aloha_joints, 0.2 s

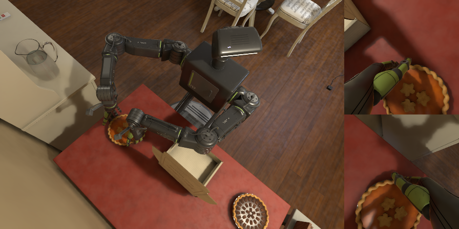R joints 99 52 -93 96 -82 88 -46, 496 -215 71, 2 67 -74, 3 -74 -67, 24, tips 69 88 87, 31 126 113, 6 128 122, -20 121 117, -43 101 101. L joints 100 -4 -95 67 100 -83 161, 491 -146 69, 4 -66 -75, -2 -75 66, 22, tips 68 -88 86, 31 -122 115, 6 -128 122, -19 -119 117, -44 -105 101. Torso joints 261. Base. Camera 644 163 1005, -37 -20 -91, -65 75 10
[1.738, -0.072, -1.659, 1.175, 1.750, -1.452, 2.818, 0.23, 0.068, -0.088, 0.086, 0.031, -0.122, 0.115, 0.006, -0.128, 0.122, -0.019, -0.119, 0.117, -0.044, -0.105, 0.101, 1.720, 0.904, -1.624, 1.679, -1.433, 1.541, -0.805, 0.25, 0.069, 0.088, 0.087, 0.031, 0.126, 0.113, 0.006, 0.128, 0.122, -0.020, 0.121, 0.117, -0.043, 0.101, 0.101, 0.261, 0.000, 0.000, 0.000]

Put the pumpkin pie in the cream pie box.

[1.727, -0.072, -1.665, 1.178, 1.742, -1.443, 2.821, 0.16, 0.068, -0.088, 0.086, 0.030, -0.118, 0.116, 0.006, -0.119, 0.125, -0.019, -0.115, 0.119, -0.042, -0.096, 0.104, 1.710, 0.903, -1.627, 1.681, -1.441, 1.531, -0.803, 0.21, 0.069, 0.088, 0.087, 0.031, 0.120, 0.116, 0.006, 0.123, 0.124, -0.019, 0.118, 0.118, -0.042, 0.095, 0.104, 0.261, 0.000, 0.000, 0.000]
